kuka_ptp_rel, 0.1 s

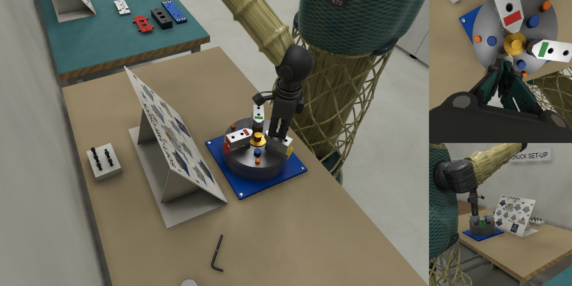R joints 112 18 53 116 98 55 157, 588 41 166, 0 0 -100, -93 -38 0, 3. Torso joints 804. Base. Camera 1197 246 832, -53 -37 -76, -58 81 1

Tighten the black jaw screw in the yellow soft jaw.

PTP_REL {A1 -0.01, A2 0.01, A3 0.01, A4 0.00, A5 -0.01, A6 0.01, A7 -0.20}
GRIP(0.0)
